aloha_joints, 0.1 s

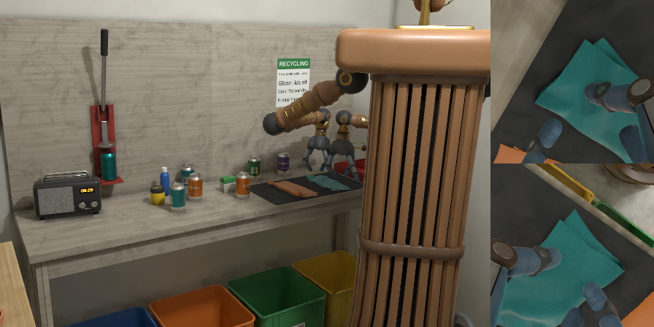R joints -6 54 -79 89 52 -99 -32, 495 245 74, 1 -1 -100, -49 87 -1, 41, tips 0 -30 179, 146 0 157, 0 31 179, -146 0 158. L joints 63 59 -93 99 57 -97 156, 632 369 59, -6 7 -100, 49 -87 -9, 42, tips 0 32 180, 144 0 159, 0 -30 179, -146 0 158. Torso joints 515. Base. Camera -1853 337 739, 95 16 -26, 17 -99 1
[1.107, 1.029, -1.631, 1.733, 1.000, -1.691, 2.716, 0.22, 0.000, 0.032, 0.180, 0.144, 0.000, 0.159, 0.000, -0.030, 0.179, -0.146, 0.000, 0.158, -0.099, 0.935, -1.377, 1.549, 0.910, -1.721, -0.552, 0.21, 0.000, -0.030, 0.179, 0.146, 0.000, 0.157, 0.000, 0.031, 0.179, -0.146, 0.000, 0.158, 0.515, 0.000, 0.000, 0.000]

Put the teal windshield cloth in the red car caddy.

[1.211, 1.018, -1.636, 1.791, 1.012, -1.645, 2.630, 0.21, 0.000, 0.031, 0.180, 0.146, 0.000, 0.158, 0.000, -0.030, 0.179, -0.146, 0.000, 0.158, -0.181, 0.947, -1.370, 1.505, 0.907, -1.719, -0.475, 0.21, 0.000, -0.030, 0.179, 0.146, 0.000, 0.158, 0.000, 0.031, 0.179, -0.146, 0.000, 0.158, 0.516, 0.000, 0.000, 0.000]
